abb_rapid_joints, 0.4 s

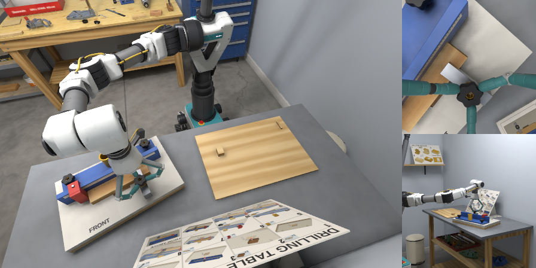R joints 117 60 -88 63 -90 104 165, 659 -467 68, 0 0 -100, 94 33 0, 31, tips 0 -21 166, 21 10 168, -16 14 167. Torso joints 165. Base. Camera 963 -365 654, -57 20 -79, 36 93 -2
MoveAbsJ [117.4,59.6,-88.1,63.5,-90.4,104.2,164.8], vmax, fine, tool0;
g_MoveTo 31.0;
Set_thumb [0.0,-21.1,166.1];
Set_index [21.4,10.2,167.6];
Set_middle [-15.8,13.7,167.3];
Set_torso [164.5];
Set_base [0.0,0.0,0.0];

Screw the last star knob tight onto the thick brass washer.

MoveAbsJ [117.5,59.2,-87.3,63.2,-91.1,105.0,123.9], vmax, fine, tool0;
g_MoveTo 38.1;
Set_thumb [0.0,-24.6,165.1];
Set_index [24.2,11.9,166.8];
Set_middle [-19.3,15.4,166.1];
Set_base [0.1,0.0,0.0];
